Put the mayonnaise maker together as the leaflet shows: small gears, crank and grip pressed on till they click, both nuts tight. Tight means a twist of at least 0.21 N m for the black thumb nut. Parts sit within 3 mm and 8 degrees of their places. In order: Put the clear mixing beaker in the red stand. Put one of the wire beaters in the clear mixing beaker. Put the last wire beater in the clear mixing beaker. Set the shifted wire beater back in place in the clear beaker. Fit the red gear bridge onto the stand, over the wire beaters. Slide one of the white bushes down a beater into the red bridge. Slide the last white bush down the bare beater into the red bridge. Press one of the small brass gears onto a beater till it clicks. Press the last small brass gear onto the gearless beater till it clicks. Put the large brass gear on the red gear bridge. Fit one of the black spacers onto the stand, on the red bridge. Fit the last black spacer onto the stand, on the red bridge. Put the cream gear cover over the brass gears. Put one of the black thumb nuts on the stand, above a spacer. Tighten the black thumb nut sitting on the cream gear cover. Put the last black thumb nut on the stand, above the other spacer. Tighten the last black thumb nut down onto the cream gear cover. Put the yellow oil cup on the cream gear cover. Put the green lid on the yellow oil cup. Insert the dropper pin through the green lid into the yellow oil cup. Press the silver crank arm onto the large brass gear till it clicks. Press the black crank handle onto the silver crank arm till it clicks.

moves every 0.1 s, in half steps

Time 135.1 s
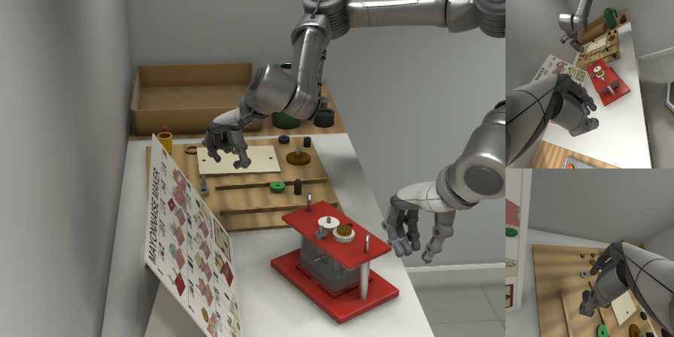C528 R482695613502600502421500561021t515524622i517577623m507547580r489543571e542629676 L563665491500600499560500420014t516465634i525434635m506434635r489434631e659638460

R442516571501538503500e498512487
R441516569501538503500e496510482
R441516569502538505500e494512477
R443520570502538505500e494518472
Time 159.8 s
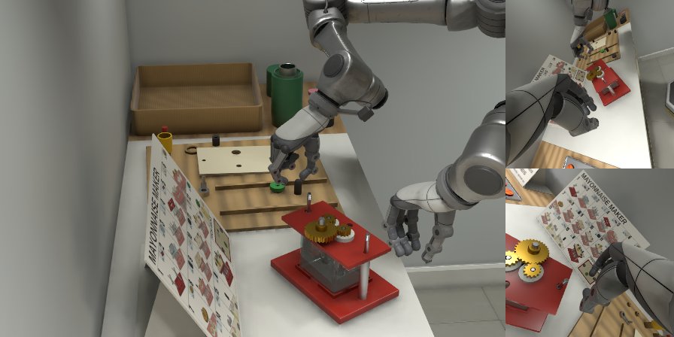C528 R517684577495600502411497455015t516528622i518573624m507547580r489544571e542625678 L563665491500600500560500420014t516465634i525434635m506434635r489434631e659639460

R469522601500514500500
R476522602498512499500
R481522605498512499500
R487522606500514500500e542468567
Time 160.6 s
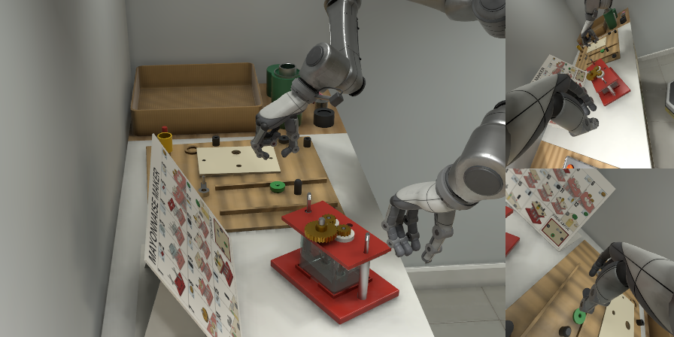C528 R511694622496600501404497473015t516528622i518573624m507547580r489544571e561612709 L563665491500600500560500420014t516465634i525434635m506434635r489434631e659639460

R519520605500512500500
R527520604500512500500
R532520603500514500500
R535518602500514500500
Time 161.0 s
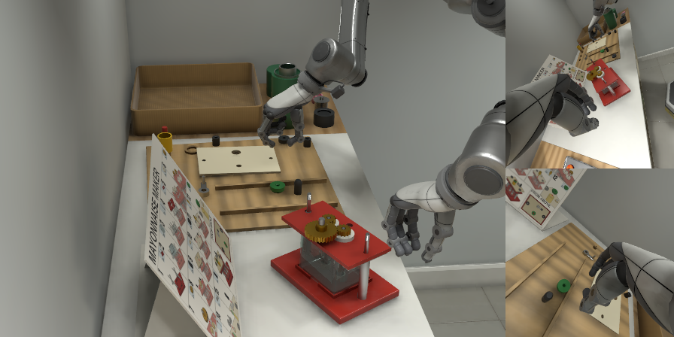C528 R515699644496600501402497482015t516528622i518573624m507547580r489544571e572601717 L563665491500600499560500420014t516465634i525434635m506434635r489434631e659639460

R537518601498512499500
R540518600499512497500
R540520600501512498500
R540518600500512500500
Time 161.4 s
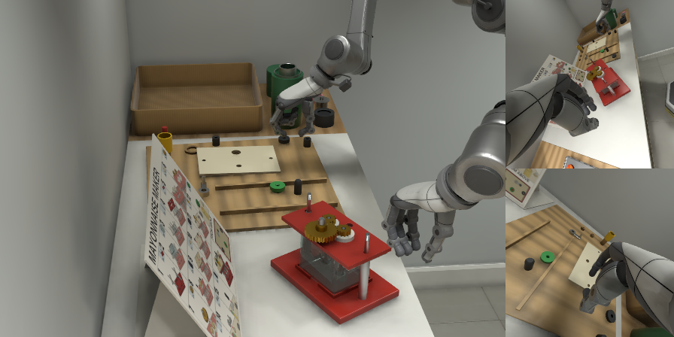C528 R523703665497600501400497491015t516528622i518573624m507547580r489544571e580589720 L563665491500600499560500420014t516465634i525434635m506434635r489434631e659639460

R540520600498512499500
R541524598499512497500
R537530589499512497500
R532534573498510499500
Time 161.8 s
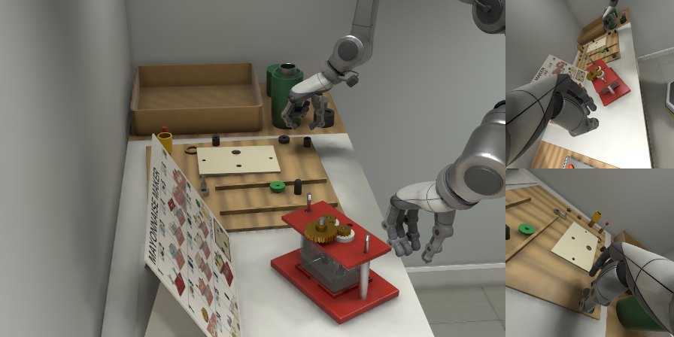C528 R531709685498600500400498500015t516528622i518573624m507547580r489544571e584583720 L563665491500600499560500420014t516465634i525434635m506434635r489434631e659639460

R521534547500506500500
R510528523
R505516507
hold
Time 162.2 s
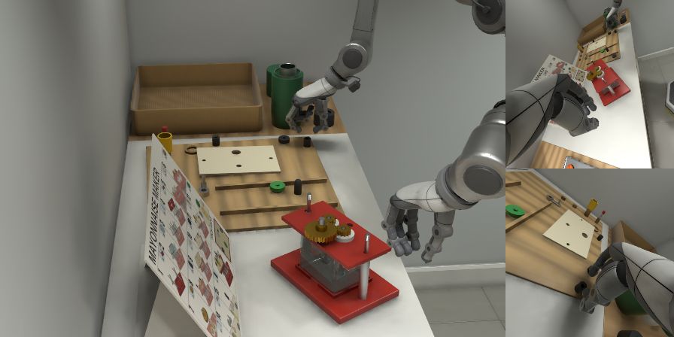C528 R533715692498600500400498502015t516528622i518573624m507547580r489544571e583587721 L563665491500600499560499420014t516465634i525434635m506434635r489434631e659639460

hold
hold
hold
R502500501500502500500i500501500
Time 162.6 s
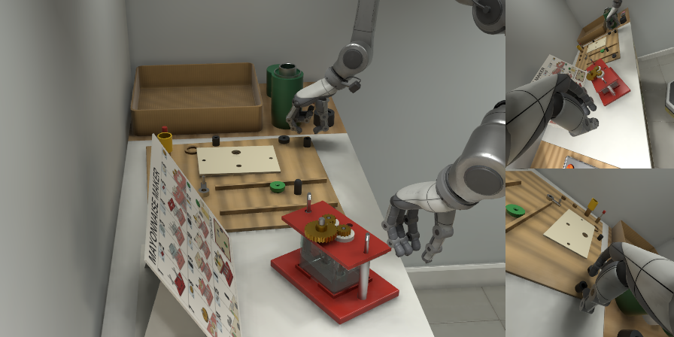C528 R534715692498600500400498503015t516528622i518573624m507547580r489544571e583587721 L563665491500600499560499420014t516465634i525434635m506434635r489434631e659639460

R503514499t500498500i500502500
R503528499
R503532499
R503528499i499500500
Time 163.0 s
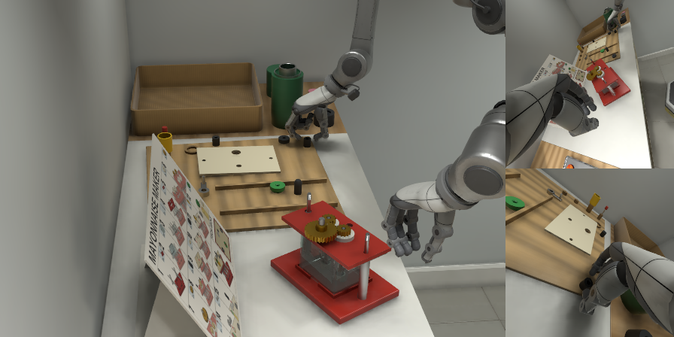C528 R533721692498600500400498503018t516527622i518575624m507547580r489544571e581592722 L563665491500600499560499420014t516465634i525434635m506434635r489434631e659639460

R503514499
hold
hold
R503498499
hold
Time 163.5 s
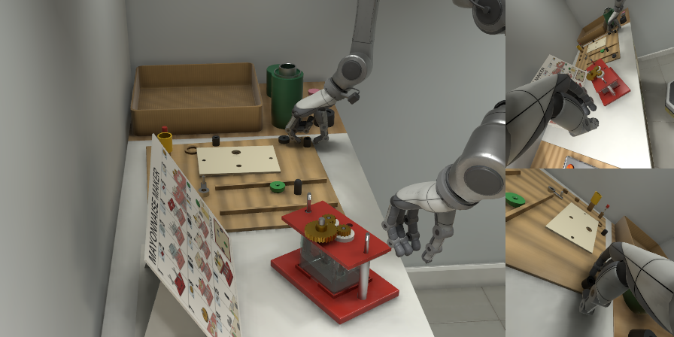C528 R534722692498600500400498503018t516527622i517575624m507547580r489544571e581594722 L563665491500600499560499420014t516465634i525434635m506434635r489434631e659639460

Rt501504500i501496500
Rt501505500i501495500
Rt501505500i501495500
Rt501505500i500495500
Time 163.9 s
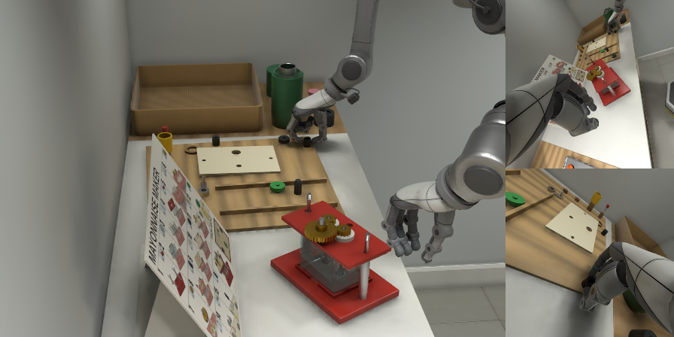C528 R533722692498600500400498503011t516531622i518570624m507547580r489544571e581594722 L563665491500600499560499420014t516465634i525434635m506434635r489434631e659639460

Rt501505500i500495500
Rt501505500i500495500
Rt500501500i500499500
Rt500504499i501496498m500500499r500500499
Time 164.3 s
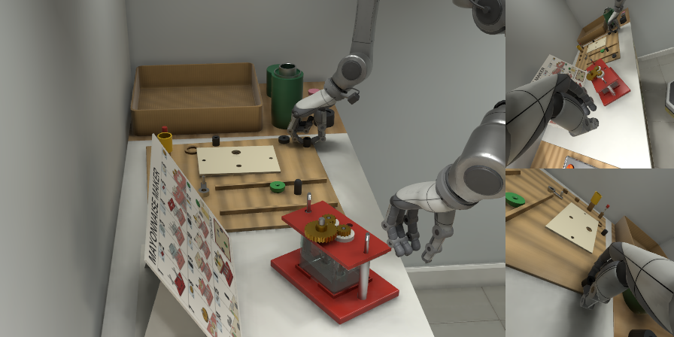C528 R533722692498600500400498503006t517534623i518567625m507547580r489544571e581594722 L563665491500600499560499420014t516465634i525434635m506434635r489434631e659639460

Rt501507497i502492496m500500497r500500497
Rt501510496i502490495m500500496
Rt500509497r500500497
Rt500509497m500500497r500500497
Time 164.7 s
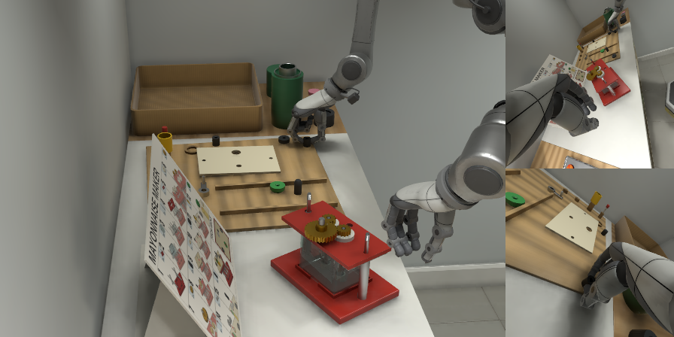C528 R533722692498600500400498503005t517535621i519566623m507547576r489544568e581594722 L563665491500600499560499420014t516465634i525434635m506434635r489434631e659639460

Rt500509498m500500497r500500497
Rt500509498m500500497r500500497
Rt501509498m500500497r500501497
hold
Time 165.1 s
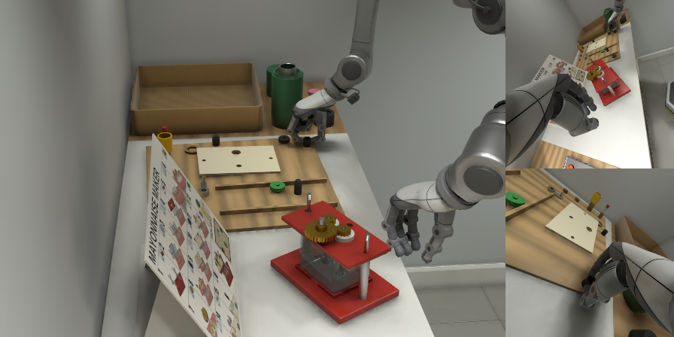C528 R533722692498600500400498503005t517535622i519566623m507547572r489544564e581594722 L563665491500600499560499420014t516465634i525434635m506434635r489434631e659639460

Rt501509497m500500497r500501497
R504496500
hold
Rt501509497m500501498r500501499
R503498499
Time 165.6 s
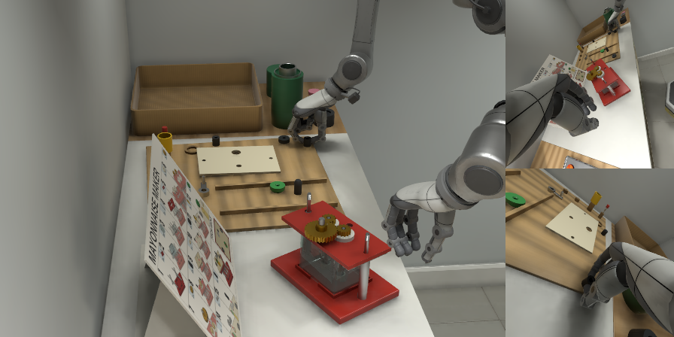C528 R534722692498600500400498503005t517536622i519566623m507548568r489546561e581594722 L563665491500600499560499420014t516465634i525434635m506434635r489434631e659639460

hold
R503494499
R502476496
R498454486
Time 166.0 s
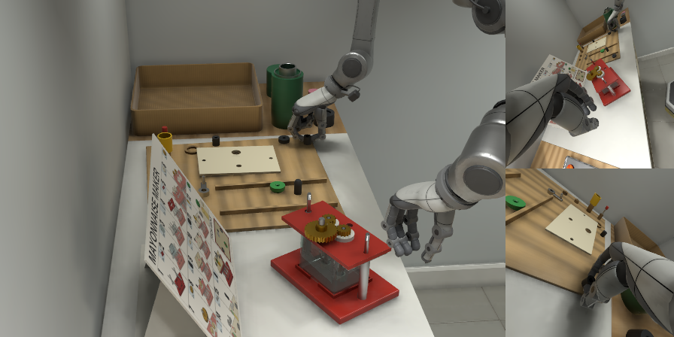C528 R533719691498600500400498503005t517536622i519566623m507548568r489546561e581593722 L563665491500600499560499420014t516465634i525434635m506434635r489434631e659639460

R494444456500496500500
R487446426500492500500
R481454407500488500500
R477462398500488500500
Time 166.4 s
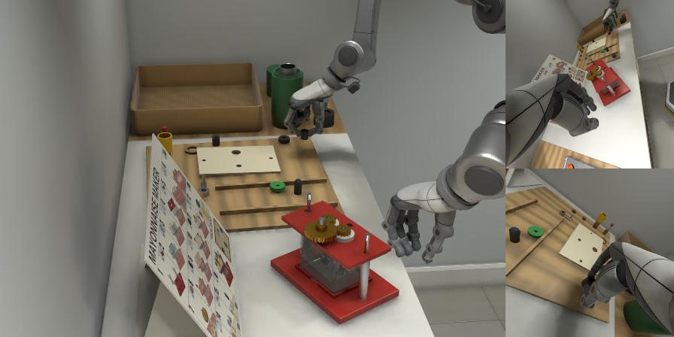C528 R530709675498600500400498497005t517536622i519566623m507548568r489546561e582587720 L563665491500600499560499420014t516465634i525434635m506434635r489434631e659639460

R477470393499488502500
R479472394499488502500
R480472392500488500500
R480470392502488501500
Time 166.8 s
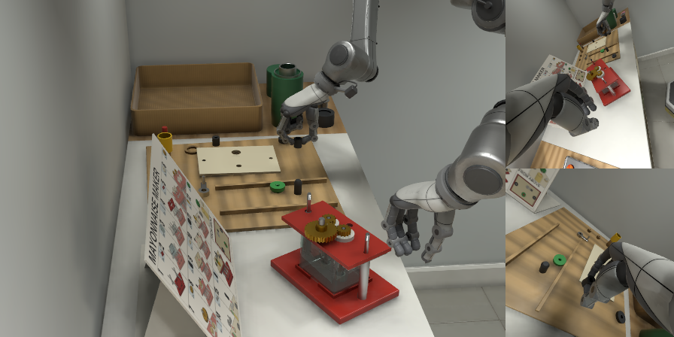C528 R525703652498600500401498488005t517536622i519566623m507548568r489546561e577595720 L563665491500600499560499420014t516465634i525434635m506434635r489434631e659638460

R482470391501488503500e455556479
R482470391499488502500
R485470391499488502500
R490470391500488500500
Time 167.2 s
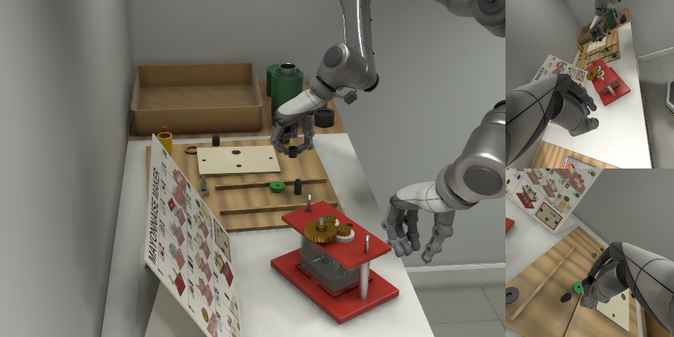C528 R521698630498600500402498480005t517536622i519566623m507548568r489546561e567607714 L563665491500600499560499420014t516465634i525434635m506434635r489434631e659639460

R496468392500488500500
R500468392499488502500
R506468390499486502500e441546431
R510466390501486503500e442538422
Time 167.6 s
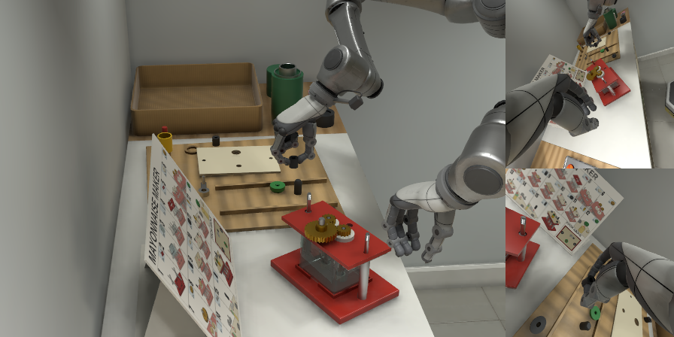C528 R520691606498600499404498471005t517536622i519566623m507548568r489546561e556617703 L563665491500600499560499420014t516465634i525434635m506434635r489434631e659638460

R516466391499486502500
R523468392500488500500
R530466396500488500500
R536466397500488500500
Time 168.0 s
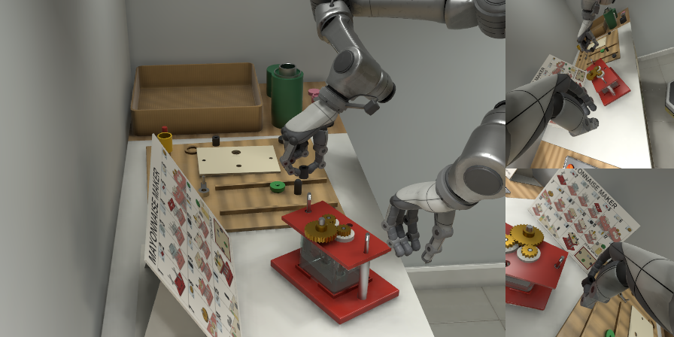C528 R524686586498600499407498463005t517536622i519566623m507548568r489546561e545624686 L563665491500600499560499420014t516465634i525434635m506434635r489434631e659639460

R539468399500488500500e462516401
R544468399499488502500e466512401
R549466402499488502500e471508399
R553468403500488500500e477508398
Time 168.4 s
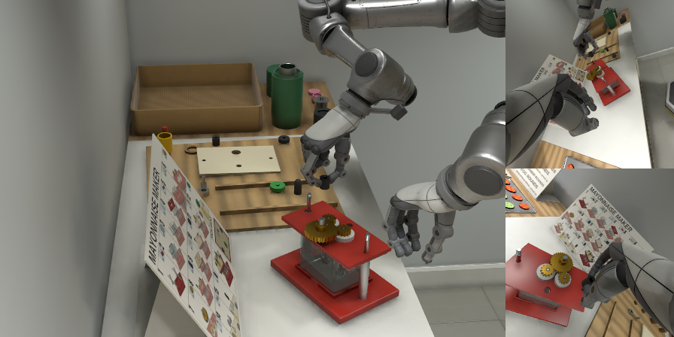C528 R534678562498600499411498454005t517536622i519566623m507548568r489546561e538627665 L563666491500600499560499420014t516465634i525434635m506434635r489434631e659639460

R553468403500488500500e482504396
R553470403500488500500e489502392
R554478406498488499500e495502398
R551490412498488499500
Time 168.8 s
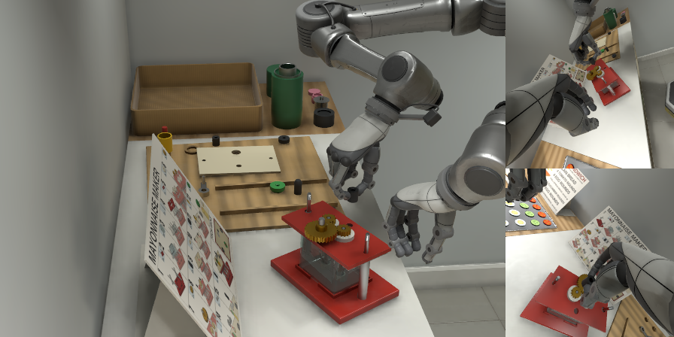C528 R545673542498600499415498447005t517536622i519566623m507548568r489546561e536627643 L563666491500600499560499420014t516465634i525434635m506434635r489434631e659638460

R540514428499490502500
R529534450499492502500
R516544474
R505538494
